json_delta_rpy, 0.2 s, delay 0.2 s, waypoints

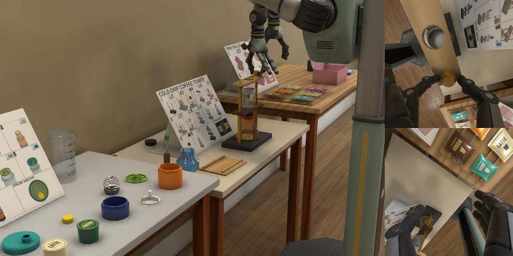R 450 -397 330, -1 0 -100, -79 -62 1, 100, tips 0 -59 145, 23 58 147, 0 58 147, -23 57 147. L 412 -110 306, 0 1 -100, 92 -39 0, 32, tips 0 26 145, 23 -103 129, 0 -24 146, -23 -99 132. Base. Camera -481 2008 732, 48 -83 -29, -87 -50 -1

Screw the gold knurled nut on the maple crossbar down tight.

{"right": {"position": {"x": -0.2, "y": -0.3, "z": 0.0}, "rotation": {"roll": -0.3, "pitch": 0.6, "yaw": 0.0}, "grip": 0.80, "index": {"index_x": 0.0, "index_y": -0.6, "index_z": -0.2}, "middle": {"middle_x": 0.0, "middle_y": 0.4, "middle_z": -0.1}, "ring": {"ring_x": 0.0, "ring_y": 0.4, "ring_z": 0.0}}, "left": {"position": {"x": -0.2, "y": -0.9, "z": 0.2}, "rotation": {"roll": -0.6, "pitch": -0.5, "yaw": 51.5}, "thumb": {"thumb_x": 0.0, "thumb_y": 0.4, "thumb_z": -0.6}, "index": {"index_x": 0.0, "index_y": 1.2, "index_z": 0.5}, "middle": {"middle_x": 0.0, "middle_y": 0.0, "middle_z": -0.1}, "ring": {"ring_x": 0.0, "ring_y": -4.0, "ring_z": -4.0}}, "base": {"forward": -0.3, "left": 0.0, "turn_left": 0.0}}
